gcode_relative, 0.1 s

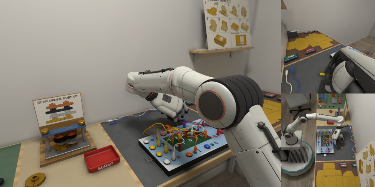R 712 -204 37, 38 -43 -82, -76 -65 -1, 8, tips 24 45 155, 25 88 157, 9 62 105, -14 57 94, -30 56 85. Base. Camera 90 313 419, 84 -44 -31, -48 -88 -3

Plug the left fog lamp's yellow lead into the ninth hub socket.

G91 G1 X1.4 Y-2.3 Z-0.9 A0.0 B0.0 C0.0 S8.3
